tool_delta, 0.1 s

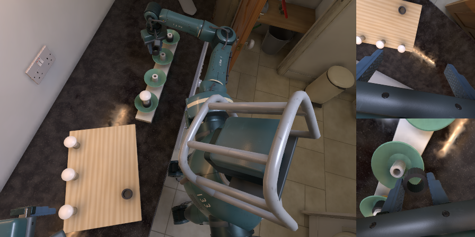R -61 774 695, 0 100 1, -91 1 -42, 40. L -211 427 -79, 0 100 0, 13 0 -99, 110. Base. Camera 903, 6 92 39, 100 -7 0

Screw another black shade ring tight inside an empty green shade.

R498496504500500500496 L499500500 B500500500
